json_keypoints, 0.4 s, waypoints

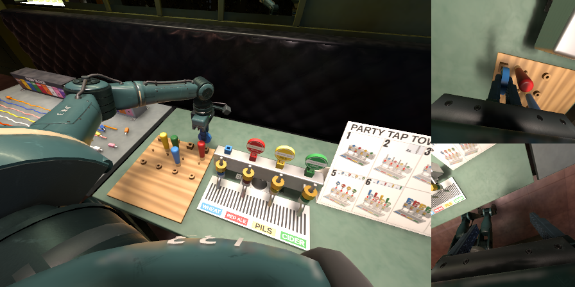R 309 -368 384, 0 0 -100, 0 -100 0, 110. L 520 354 106, 0 0 -100, -98 -22 0, 11. Base. Head 32 45. Camera 99 43 585, 60 37 -71, 52 -85 0
{"right": {"points": [309.4, -367.8, 503.9, 309.4, -302.8, 383.9, 309.5, -432.8, 383.9]}, "left": {"points": [520.5, 353.7, 225.7, 505.1, 350.8, 105.8, 535.4, 357.5, 105.7]}, "base": [0.0, 0.0, 0.000], "head": [0.551, 0.786]}

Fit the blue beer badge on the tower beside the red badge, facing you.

{"right": {"points": [309.0, -368.0, 503.9, 309.0, -303.0, 383.9, 309.0, -433.0, 383.9]}, "left": {"points": [518.5, 345.0, 306.7, 509.4, 341.5, 186.7, 527.7, 349.8, 186.8]}, "base": [-0.2, -0.1, 0.000], "head": [0.550, 0.786]}
